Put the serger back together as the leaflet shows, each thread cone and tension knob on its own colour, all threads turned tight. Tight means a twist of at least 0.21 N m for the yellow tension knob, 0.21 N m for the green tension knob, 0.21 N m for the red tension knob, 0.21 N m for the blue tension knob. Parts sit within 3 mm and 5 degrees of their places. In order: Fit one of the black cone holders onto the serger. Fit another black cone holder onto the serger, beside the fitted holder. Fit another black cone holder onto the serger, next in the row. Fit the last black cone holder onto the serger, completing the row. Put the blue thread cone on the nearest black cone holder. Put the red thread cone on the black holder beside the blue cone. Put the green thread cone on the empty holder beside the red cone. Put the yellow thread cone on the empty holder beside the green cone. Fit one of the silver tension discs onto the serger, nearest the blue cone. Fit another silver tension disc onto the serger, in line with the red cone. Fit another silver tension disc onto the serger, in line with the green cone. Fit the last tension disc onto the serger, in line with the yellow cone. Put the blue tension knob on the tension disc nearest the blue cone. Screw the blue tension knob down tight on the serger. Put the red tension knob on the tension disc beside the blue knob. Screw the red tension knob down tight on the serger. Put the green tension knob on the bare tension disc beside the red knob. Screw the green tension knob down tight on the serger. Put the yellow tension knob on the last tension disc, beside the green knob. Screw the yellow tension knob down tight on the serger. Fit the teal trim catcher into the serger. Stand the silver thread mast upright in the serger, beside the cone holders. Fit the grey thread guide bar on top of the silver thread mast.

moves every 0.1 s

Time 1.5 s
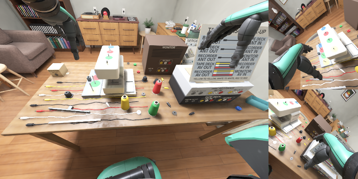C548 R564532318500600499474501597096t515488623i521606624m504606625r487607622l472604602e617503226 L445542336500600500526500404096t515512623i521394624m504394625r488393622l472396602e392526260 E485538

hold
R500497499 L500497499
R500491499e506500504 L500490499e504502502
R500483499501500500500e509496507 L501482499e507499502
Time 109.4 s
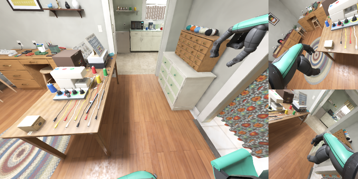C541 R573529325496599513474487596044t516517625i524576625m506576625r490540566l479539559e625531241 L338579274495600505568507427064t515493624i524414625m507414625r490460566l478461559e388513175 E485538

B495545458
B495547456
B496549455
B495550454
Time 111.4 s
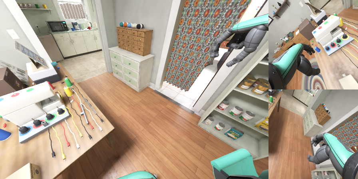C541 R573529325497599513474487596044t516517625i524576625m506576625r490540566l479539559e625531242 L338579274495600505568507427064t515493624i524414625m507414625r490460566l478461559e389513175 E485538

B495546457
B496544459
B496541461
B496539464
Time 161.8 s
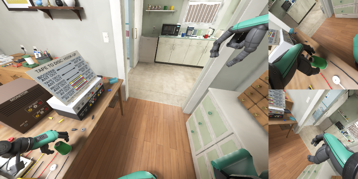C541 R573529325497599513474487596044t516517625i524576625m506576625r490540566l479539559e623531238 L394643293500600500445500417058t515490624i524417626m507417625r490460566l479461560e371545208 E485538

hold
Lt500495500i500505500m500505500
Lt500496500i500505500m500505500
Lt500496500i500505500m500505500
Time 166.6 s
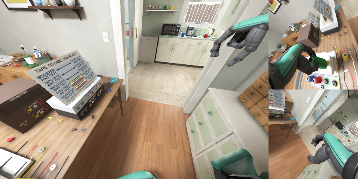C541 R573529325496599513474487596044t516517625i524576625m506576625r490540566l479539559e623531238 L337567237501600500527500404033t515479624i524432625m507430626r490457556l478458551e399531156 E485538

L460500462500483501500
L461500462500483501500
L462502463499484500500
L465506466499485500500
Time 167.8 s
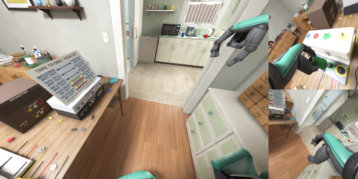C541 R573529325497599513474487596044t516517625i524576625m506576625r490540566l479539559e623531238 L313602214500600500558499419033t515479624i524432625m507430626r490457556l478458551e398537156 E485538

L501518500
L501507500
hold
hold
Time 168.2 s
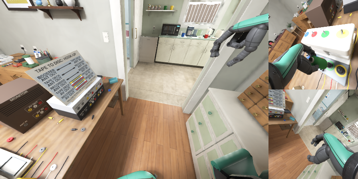C541 R573529325497599513474487596044t516517625i524576625m506576625r490540566l479539559e623531238 L313605214500600500558500419033t515479624i524432625m507430626r490457556l478458551e397539157 E485538

L500503502500500501500
L501508503500500502500
L502515504
L501519503500500502500
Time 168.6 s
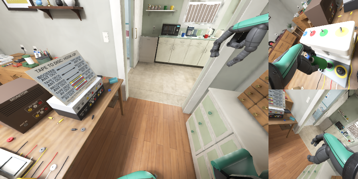C541 R573529325497599513474487596044t516517625i524576625m506576625r490540566l479539559e623531238 L314608215499600500558501419033t515479624i524432625m507430626r490457556l478458551e397540157 E485538

L501518502t503479495
L500513501
L500507500
hold
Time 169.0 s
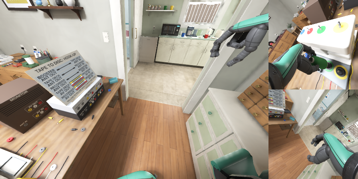C541 R573529325497599513474487596044t516517625i524576625m506576625r490540566l479539559e623531238 L314615216497600500558501419033t517480624i524432625m507430625r490457556l478458551e397541158 E485538

hold
hold
L500501500499500499500
L500502499
L500503499t500478495
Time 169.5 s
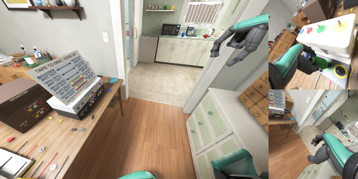C541 R573529325497599513474487596044t516517625i524576625m506576625r490540566l479539559e623531238 L314615216498600499558500419033t517480624i524432625m507430625r490457556l478458551e396541158 E485538

L500505500
L500508500
L501512501
L500517501
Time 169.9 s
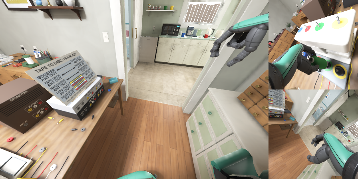C541 R573529325497599513474487596044t516517625i524576625m506576625r490540566l479539559e623531238 L314620216498600499558500418033t515480624i524432625m507430626r490457556l478458551e396543158 E485538

L500522500
L500524500
L500524500
L500521500
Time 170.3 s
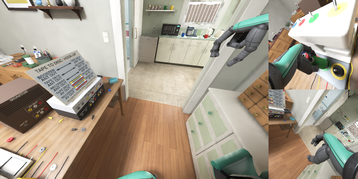C541 R573529325497599513474487596044t516517625i524576625m506576625r490540566l479539559e623531238 L314630216498600499558500418033t515480624i524432625m507430625r490457556l478458551e394547161 E485538

L500516500
L501510500
L501505500
L500502500
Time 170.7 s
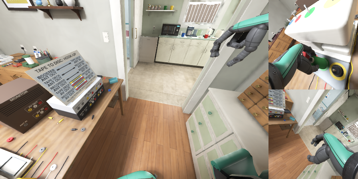C541 R573529325497599513474487596044t516517625i524576625m506576625r490540566l479539559e623531238 L314634216498600499558500418033t515480624i524432625m507430625r490457556l478458551e394549162 E485538

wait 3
Lt501489498i499505499m500506498
Lt499500500i500501500m500501500
Lt500501500i500499500m500499500
Lt500501500i500498500m500498500
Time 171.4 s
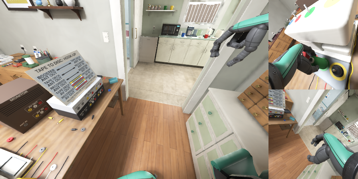C541 R573529325497599513474487596044t516517625i524576625m506576625r490540566l479539559e623531238 L314634216498600499558500419036t515481624i524432626m507430626r490457556l478458551e394549162 E485538

Lt500501500i500497500m500498500
Lt500502500i500497500m500497500
Lt500507500i500490500m500492500r500502504l500501503
Li500490500m500491500
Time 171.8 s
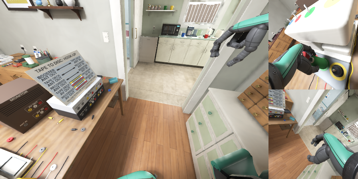C541 R573529325497599513474487596044t516517625i524576625m506576625r490540566l479539559e623531238 L314634216498600499558500419041t515483624i524428626m507426626r490457556l478458551e394549162 E485538

Lt500504500r500502507l501502506
Lr500500504
Lr500500504l500500503
Lt500499500r500500502l500500502
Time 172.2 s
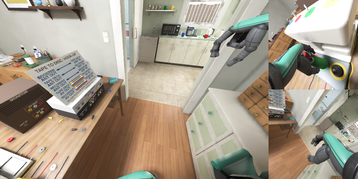C541 R573529325497599513474487596044t516517625i524576625m506576625r490540566l479539559e623531238 L314634216498600499558500419055t515488624i524419626m507418626r490459563l479461557e394549162 E485538

L500497500r500500502l500500502
L500491500
L501482500r500501501
L501475500r500501501
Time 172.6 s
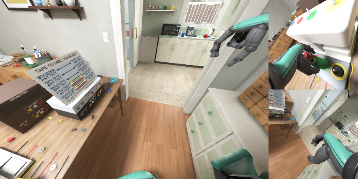C541 R573529325497599513474487596044t516517625i524576625m506576625r490540566l479539559e623531238 L314630216498600499558500419054t515488624i524419626m507418626r490459565l478461559e394547161 E485538

L501474500
L500479500r500500501
L499487500
L499494500
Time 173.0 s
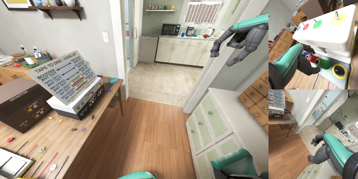C541 R573529325497599513474487596044t516517625i524576625m506576625r490540566l479539559e623531238 L314621216498600499558500419054t515488624i524419626m507418626r490460566l478461559e395543159 E485538

hold
hold
hold
L501491500t500505500i499495500m499495500
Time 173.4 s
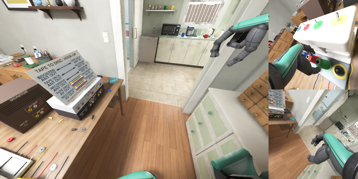C541 R573529325497599513474487596044t516517625i524576625m506576625r490540566l479539559e623531238 L314621216498600499558500419054t515488624i524419626m507418626r490460566l478461559e395543159 E485538

L501481500
L501467500
L500457500i500498500
L500451499
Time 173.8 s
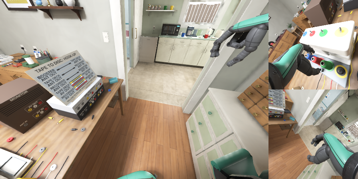C541 R573529325497599513474487596044t516517625i524576625m506576625r490540566l479539559e623531238 L314608216498600499558500419063t515492624i523414626m506413626r490460566l478461559e398539157 E485538

L500452500
L500462500
L500474500
L500487500
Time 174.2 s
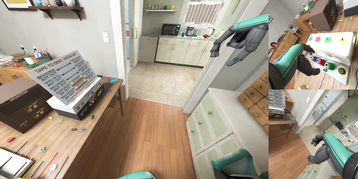C541 R573529325497599513474487596044t516517625i524576625m506576625r490540566l479539559e623531238 L314591216498600499558500419064t515492624i523414626m506413626r490460566l478461559e399534155 E485538

hold
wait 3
B500500501
B497501510
B492504527
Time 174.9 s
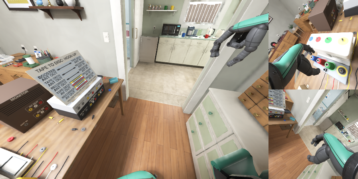C541 R573529325496599513474487596044t516517625i524576625m506576625r490540566l479539559e623531238 L314591216498600499558500419064t515492624i523414626m506413626r490460566l478461559e399534155 E485538

B486507544
B483508556
B481509562
B481509561
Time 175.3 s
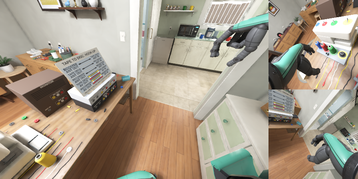C541 R573529325497599513474487596044t516517625i524576625m506576625r490540566l479539559e623531239 L314591216498600499558500419064t515492624i523414626m506413626r490460566l478461559e400534156 E485538

B484508552
B489505538
B494503519
hold
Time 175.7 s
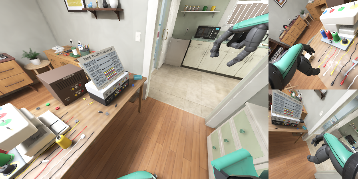C541 R573529325497599513474487596044t516517625i524576625m506576625r490540566l479539559e623531239 L314591216498600499558501419064t515492624i523414626m506413626r490460566l478461559e399534156 E485538

hold
hold
hold
hold
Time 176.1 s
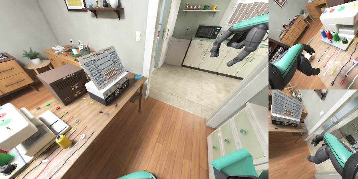C541 R573529325497599513474487596044t516517625i524576625m506576625r490540566l479539559e623531238 L314591216498600499558500419064t515492624i523414626m506413626r490460566l478461559e399534155 E485538

L506500506500499500500
L513500515500497500500
L522499526500495500500
L530499533500493500500
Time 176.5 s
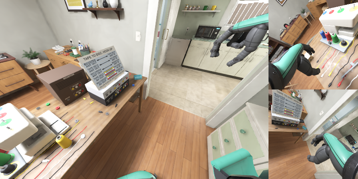C541 R573529325497599513474487596044t516517625i524576625m506576625r490540566l479539559e623531238 L318591220498600499560500420064t515492624i523414626m506413626r490460566l478461559e401530155 E485538

L535500539500492500500
L537501542500491499500e499480504
L538500543500491499500
L538500543501491500500
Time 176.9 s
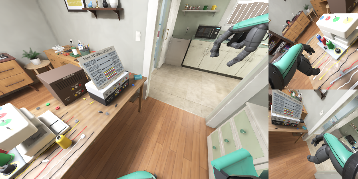C541 R573529325497599513474487596044t516517625i524576625m506576625r490540566l479539559e623531238 L334591239498600498570500429064t515492624i523414626m506413626r490460566l478461559e400522156 E485538

L538500543501491500500e487497511
L538500543501490499500e482506513
L537499543500490499500e476509519
L537500543500491499500e472511525
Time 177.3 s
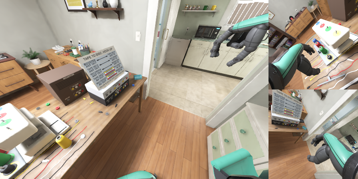C541 R573529325497599513474487596044t516517625i524576625m506576625r490540566l479539559e623531238 L351591257499600499579500439064t515492624i523414626m506413626r490460566l478461559e393522163 E485538

L538500544501491500500e469514533
L538499544501491500500
L539500543500491500500
L539500543500491499500
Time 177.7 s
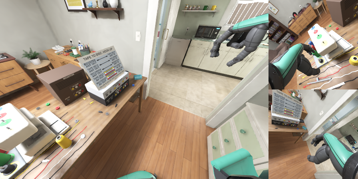C541 R573529325497599513474487596044t516517625i524576625m506576625r490540566l479539559e623531238 L367591275499600499587501450064t515492624i523414626m506413626r490460566l478461559e380529179 E485538

L539500544500491499500
L538500543500492500500
L536504540500492500500
L533509536500492500500
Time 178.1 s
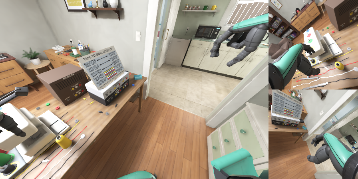C541 R573529325497599513474487596044t516517625i524576625m506576625r490540566l479539559e623531238 L383592293499600500592500461064t515492624i523414626m506413626r490460566l478461559e371538205 E485538

L525520528500494500500
L516533518500497500500
L507545509
L502553503e502513508
